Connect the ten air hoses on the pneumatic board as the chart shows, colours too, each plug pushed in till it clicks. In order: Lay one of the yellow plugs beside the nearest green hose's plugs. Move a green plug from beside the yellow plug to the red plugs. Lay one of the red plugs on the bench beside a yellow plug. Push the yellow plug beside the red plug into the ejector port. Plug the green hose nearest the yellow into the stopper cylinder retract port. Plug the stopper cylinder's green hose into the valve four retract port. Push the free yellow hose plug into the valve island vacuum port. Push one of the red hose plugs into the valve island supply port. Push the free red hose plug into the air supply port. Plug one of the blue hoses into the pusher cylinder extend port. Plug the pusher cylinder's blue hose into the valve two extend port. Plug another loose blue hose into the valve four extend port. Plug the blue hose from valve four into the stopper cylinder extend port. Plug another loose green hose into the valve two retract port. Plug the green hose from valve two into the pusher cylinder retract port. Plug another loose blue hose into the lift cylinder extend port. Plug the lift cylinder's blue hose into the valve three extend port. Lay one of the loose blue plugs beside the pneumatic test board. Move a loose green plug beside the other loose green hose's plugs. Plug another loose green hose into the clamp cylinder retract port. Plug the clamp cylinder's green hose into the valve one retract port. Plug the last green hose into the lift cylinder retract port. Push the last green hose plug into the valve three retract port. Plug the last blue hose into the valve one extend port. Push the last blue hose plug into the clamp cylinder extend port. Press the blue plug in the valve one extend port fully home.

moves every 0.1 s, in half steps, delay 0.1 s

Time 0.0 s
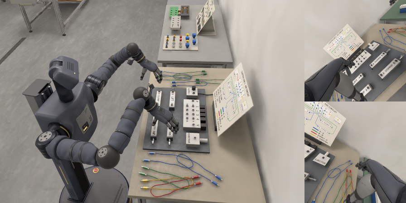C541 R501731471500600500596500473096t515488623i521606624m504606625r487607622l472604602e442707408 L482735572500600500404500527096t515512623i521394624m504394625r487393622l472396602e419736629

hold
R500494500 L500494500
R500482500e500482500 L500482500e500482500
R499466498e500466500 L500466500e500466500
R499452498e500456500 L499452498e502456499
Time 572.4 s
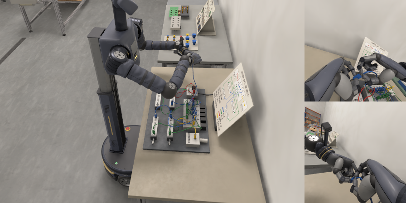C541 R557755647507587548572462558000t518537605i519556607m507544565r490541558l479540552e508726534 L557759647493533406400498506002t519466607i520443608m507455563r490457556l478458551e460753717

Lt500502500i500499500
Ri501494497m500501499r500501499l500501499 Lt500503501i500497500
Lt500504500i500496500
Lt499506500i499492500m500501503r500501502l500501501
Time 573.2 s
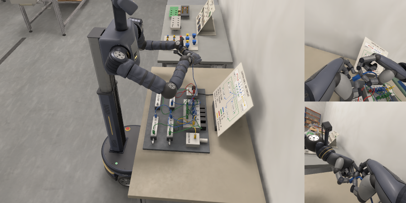C541 R557755647507587548572462558000t518537606i519556608m507545563r490542556l478542551e508726534 L557759647493533406400498506012t518473606i518434608m507457569r490460559l479461554e460753717

L500498507r500500502l500500503
L500494520l500500504
L503484543r500500502l500500503
L506474571r500500502
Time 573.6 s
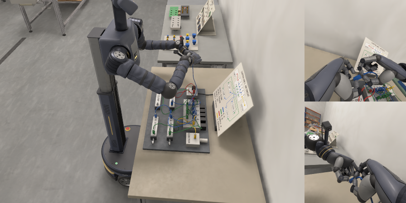C541 R557755647507587548572462558000t518537606i519556607m507545563r490542556l478542551e508726534 L557758649493533406400498506011t518472606i518434608m507457574r490460563l479461558e460753718

R500496487 L502470572513506498500r500500502
R499490463497498500500 L493474550535514496500r500500502
R498484431494496502500 L487478525551518494500
R497478404492496503500 L484480512556518490500m500500501
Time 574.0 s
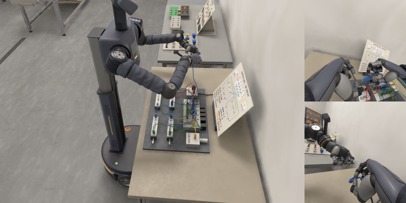C541 R557754644507588548571462559000t518537606i519556607m507545563r490542556l478542551e508725531 L557753663490545411401498511011t518472606i518434608m507457574r490460565l478461559e461745726

R496474385491494504500 L484480505556518488500
R493472375488492504500e475424404 L482482506555518486500
R490472372485492504500e464424407 L482486506550518487500
R489474373485492504500e453434412 L484488505545516486500
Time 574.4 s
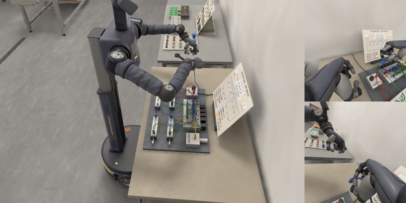C541 R556749620504591541570468564000t518537606i519556608m507545563r490542556l478542551e504712511 L553751666485578439403500524011t518472606i518434608m507457574r490460566l478461559e467729737

R482478373485492504500e443446418 L486490505538512487500
R472484373485492504500e432464424 L490492503528510491500
R448500392485490504500e429474433 L493494500516506495500
R418520419482488503500
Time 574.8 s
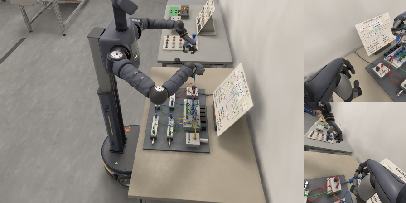C541 R552745592500595532567476571000t518537606i519556608m507545563r490542556l478542551e491701493 L551749668488593465406500533011t518472606i518434608m507457574r490460566l478461559e470719741

R396538453480488503500
R385550484482490503500 L500500503500500500500
R382558504487490502500
R384566513488492501500
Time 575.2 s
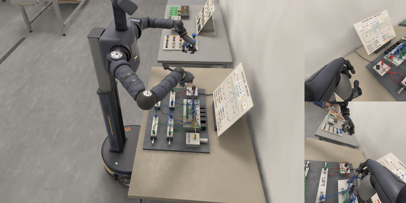C541 R534751580497598521562486577000t518537606i519556608m507545563r490542556l478542551e478700483 L550749668488594467406500534011t518472606i518434608m507457574r490460566l478461559e471718741

R387570516491494502500
R389572519494496502500
R396572519496496501500
R409570516e470554503
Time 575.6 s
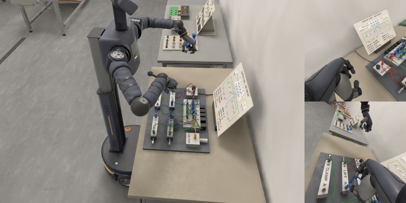C541 R506767583495599513558493581000t518537606i519556608m507546563r490542556l478542551e471709481 L550749668488594468406500534011t518472606i518434608m507457574r490460566l478461559e471718741

R433564511e474544505
R464556505
R487538502
R497518500
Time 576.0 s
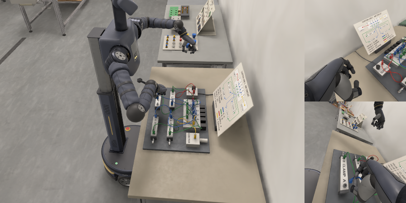C541 R491781585495599512557493582000t518537606i519556608m507546563r490542556l478542551e465719482 L550749668488594468406500534011t518472606i518434608m507457574r490460566l478461559e471718741

hold
hold
hold
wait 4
R501512502494500495500
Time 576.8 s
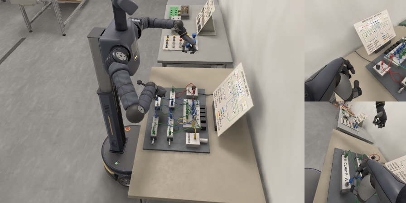C541 R491783585495599512557493582000t518537606i519556608m507546563r490542556l478542551e464720483 L550749668488594468406500534011t518472606i518434608m507457574r490460566l478461559e471718741

R501522502490502490500
R498522501494502492500
R498516501498500497500
R500512500
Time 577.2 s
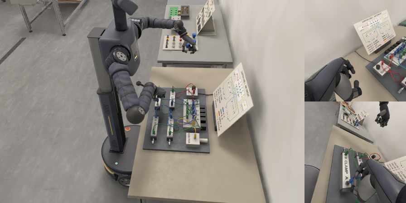C541 R491786586499600507557494582000t518537606i519556608m507546563r490542556l478542551e464724484 L550749668488594468406500534011t518472606i518434608m507457574r490460566l478461559e471718741

R500510500
R499510498
R499512498
R499514498
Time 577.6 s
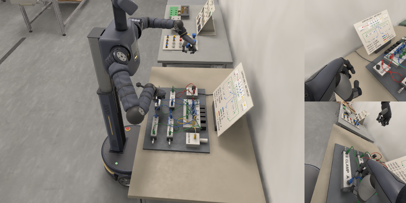C541 R491789586500600507557494582000t518537606i519556608m507546563r490542556l478542551e464725485 L550749668488594468406500534011t518472606i518434608m507457574r490460566l478461559e471718741

R500516500
L502500499
hold
hold
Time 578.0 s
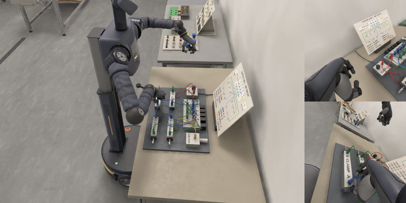C541 R491791586500600507557494582000t518537605i519556607m507546563r490542556l478542551e463726485 L550749668488594468406500534011t518472606i518434608m507457574r490460566l478461559e471718741

hold
R499514496
R499520496
R498526494
R498528494
